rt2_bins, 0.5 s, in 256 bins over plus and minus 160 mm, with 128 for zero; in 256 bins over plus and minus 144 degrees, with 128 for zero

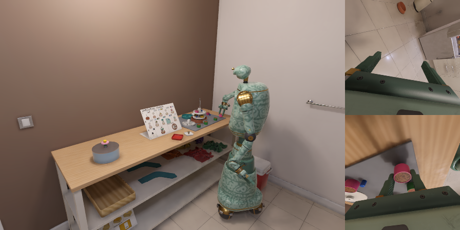R 264 -512 915, 19 28 -94, -82 57 0, 43. L -77 325 589, -75 26 -60, -18 80 57, 110. Base. Camera 128 1799 1621, 31 -90 -30, -95 -32 0

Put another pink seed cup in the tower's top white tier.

0 165 173 166 128 128 116 162 128 128 128 128 128 128 0 128 128 128
